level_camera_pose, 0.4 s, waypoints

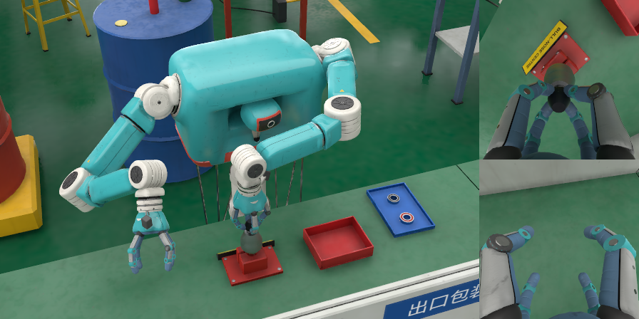R -240 1075 912, 4 74 -67, -76 46 46, 89, tips 0 -51 123, 51 0 123, 0 51 123, -51 0 123. L -11 1133 1092, 0 100 0, 96 0 26, 23, tips 0 18 121, 18 0 123, 0 -18 122, -18 0 122. Base. Camera 1304, -2 64 77, 100 4 0
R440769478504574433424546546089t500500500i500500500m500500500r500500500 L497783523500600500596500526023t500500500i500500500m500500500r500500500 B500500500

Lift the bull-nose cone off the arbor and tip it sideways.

R441769479504575434424545547082t500505500i495500500m500495500r506500500 L497782523500600500596500527008t500479487i467500477m501533478r531500479
